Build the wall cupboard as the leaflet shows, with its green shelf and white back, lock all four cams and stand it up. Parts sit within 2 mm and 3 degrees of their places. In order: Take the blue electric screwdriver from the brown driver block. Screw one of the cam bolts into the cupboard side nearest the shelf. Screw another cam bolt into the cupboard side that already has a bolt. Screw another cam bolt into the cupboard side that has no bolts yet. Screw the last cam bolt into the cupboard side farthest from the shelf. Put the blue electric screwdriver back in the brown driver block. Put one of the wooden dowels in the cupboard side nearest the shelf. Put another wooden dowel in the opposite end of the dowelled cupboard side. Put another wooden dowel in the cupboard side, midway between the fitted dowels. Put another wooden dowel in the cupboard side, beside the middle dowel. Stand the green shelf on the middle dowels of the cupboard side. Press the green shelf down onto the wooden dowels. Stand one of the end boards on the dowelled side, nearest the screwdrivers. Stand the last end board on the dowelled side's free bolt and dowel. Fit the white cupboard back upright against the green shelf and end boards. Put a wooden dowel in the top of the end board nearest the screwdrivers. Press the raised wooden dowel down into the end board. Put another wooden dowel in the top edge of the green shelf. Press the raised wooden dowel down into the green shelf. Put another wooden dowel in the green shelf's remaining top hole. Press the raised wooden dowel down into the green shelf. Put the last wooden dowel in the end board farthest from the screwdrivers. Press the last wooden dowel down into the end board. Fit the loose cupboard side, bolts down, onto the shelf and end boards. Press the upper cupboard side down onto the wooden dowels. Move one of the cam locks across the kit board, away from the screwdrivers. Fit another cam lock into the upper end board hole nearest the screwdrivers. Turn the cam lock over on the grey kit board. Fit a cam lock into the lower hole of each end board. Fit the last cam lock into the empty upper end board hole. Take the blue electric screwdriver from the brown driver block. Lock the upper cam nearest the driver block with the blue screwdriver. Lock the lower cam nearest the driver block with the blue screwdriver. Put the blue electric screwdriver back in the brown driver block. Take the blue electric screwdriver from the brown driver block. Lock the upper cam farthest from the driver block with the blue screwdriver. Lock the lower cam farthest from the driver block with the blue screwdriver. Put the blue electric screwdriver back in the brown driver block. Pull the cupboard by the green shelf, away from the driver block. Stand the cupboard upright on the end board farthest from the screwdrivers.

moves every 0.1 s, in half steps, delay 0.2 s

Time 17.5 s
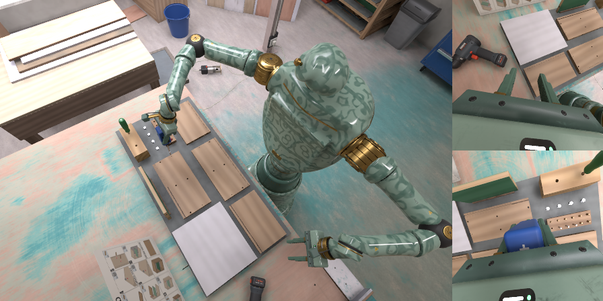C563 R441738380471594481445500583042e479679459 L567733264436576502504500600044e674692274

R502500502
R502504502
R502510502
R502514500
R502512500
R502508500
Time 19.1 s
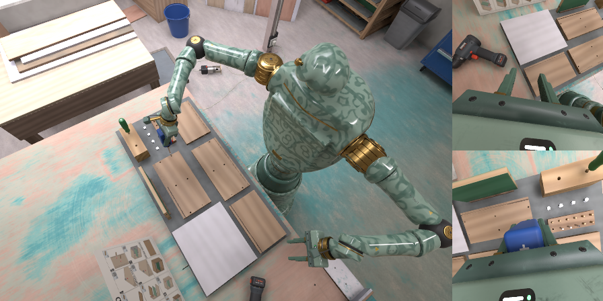C563 R442742380471594481445500583042e479681459 L567733264435576502504500600044e674692274

R498520502
hold
R498520500
hold
R498520502
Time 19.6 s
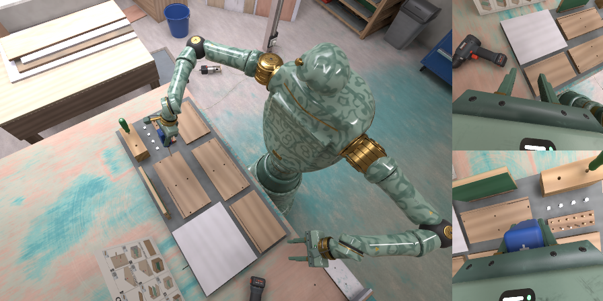C563 R442743380471594481444500583042e479681459 L567733264435576502504500600044e674692274

hold
R498520502
hold
hold
hold
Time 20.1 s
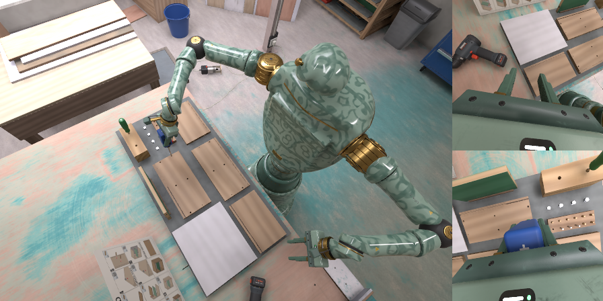C563 R442743380471594481444500583042e479681459 L567733264435576502504500600044e674692274

R498520500
R498520500500502500500
hold
R498520502
hold
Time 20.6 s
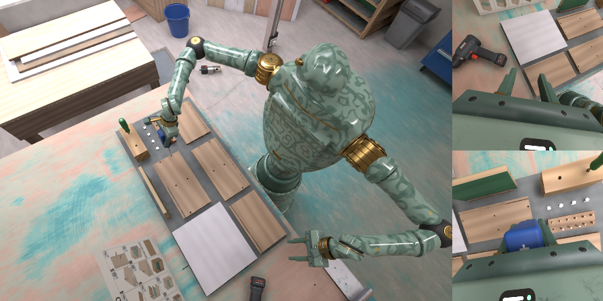C563 R442744380471594481444499583042e479681459 L567733264435576502504500600044e674692274

R498520502
hold
hold
R498520502
R498520502
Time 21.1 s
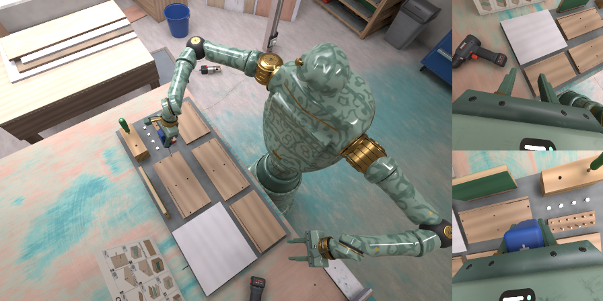C563 R442744380471594481444499583042e479682459 L567733264435576502504500600044e674692274

R498522502
hold
hold
hold
hold
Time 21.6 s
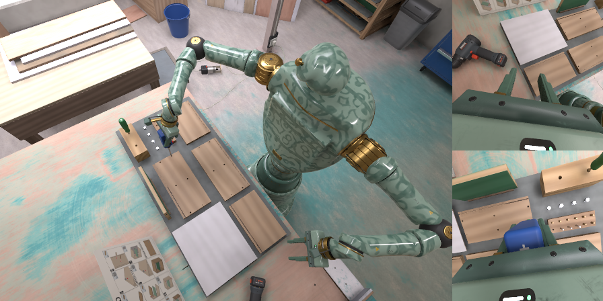C563 R442744380471594481444499583042e479682459 L567733264435576502504500600044e674692274

hold
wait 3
R498510502
R498500502
R498486502
R498470504
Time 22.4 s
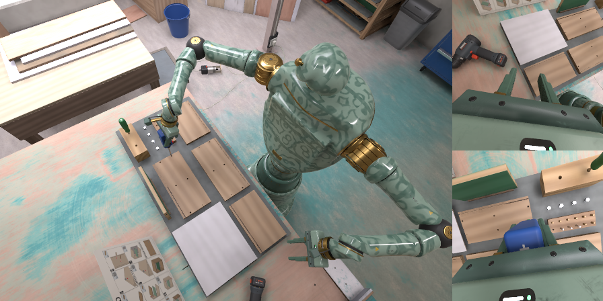C563 R442744380471594481444499583042e479682459 L567733264436576502504500600044e674692274

R497456524
R493456549
R487476575
R485498589
R486510595
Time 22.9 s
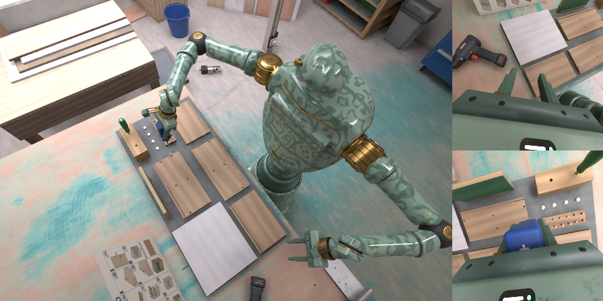C563 R440736387471594481445500583042e481680464 L567733264436576502504500600044e674692274

R486510593
R488508573
R493506551
R497500524
R498498508
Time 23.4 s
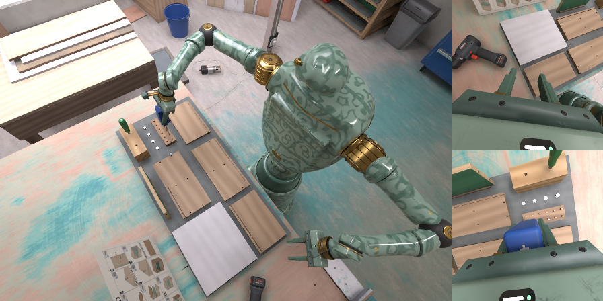C563 R437739408471594481445500583042e491681479 L567733264436576502504500600044e674692274

hold
hold
R502498500
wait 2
R502500500
R500504500
R500508500
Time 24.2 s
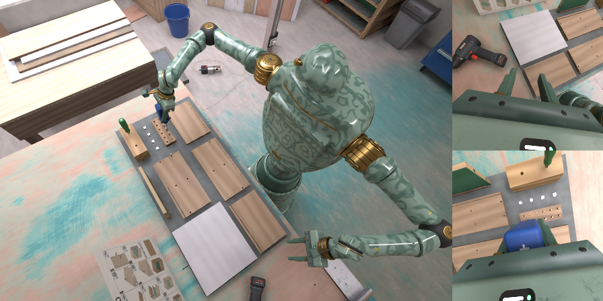C563 R436739410471594481445499583042e493681481 L567733264436576502504500600044e674692274

R500510500500500498500
R502510502
R502506502
R502504500
R500504500
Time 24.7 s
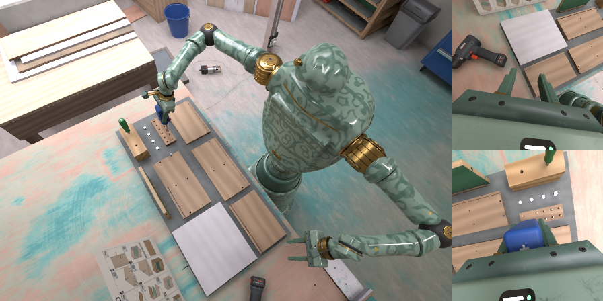C563 R436742410472594481445500583042e492682481 L567733264436576502504500600044e674692274

R500504500
hold
hold
R500504500500500500500
hold
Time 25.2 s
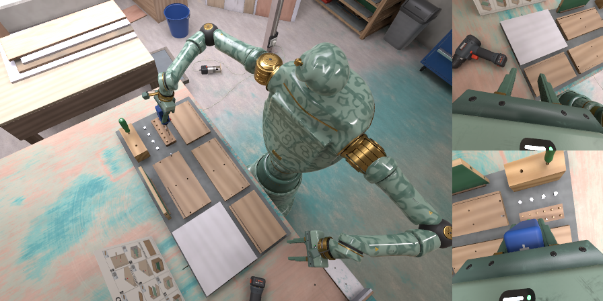C563 R436743410471594481445500583042e492682481 L567733264436576502504500600044e674692274

hold
hold
hold
hold
hold
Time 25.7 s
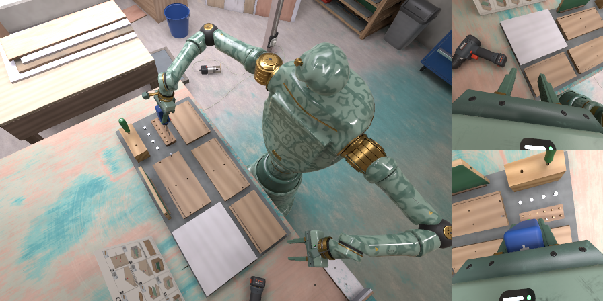C563 R436742410471594481445500583042e492682481 L567733264436576502504500600044e674692274

R502490502
R502476502
R500454500
R504442496
R516442469
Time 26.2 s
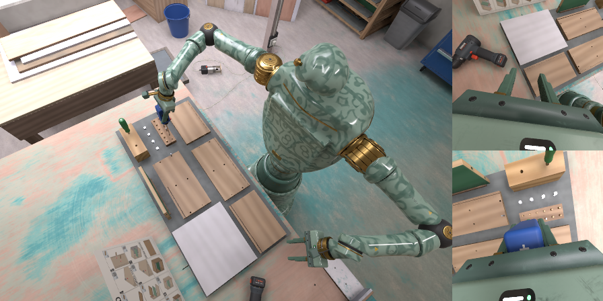C563 R436741410471594481445500583042e492682481 L567733264436576502504500600044e674692274

R530454438
R545476411e465488454
R552498397e458488436
R555508388e455488427
R557512388e457490416
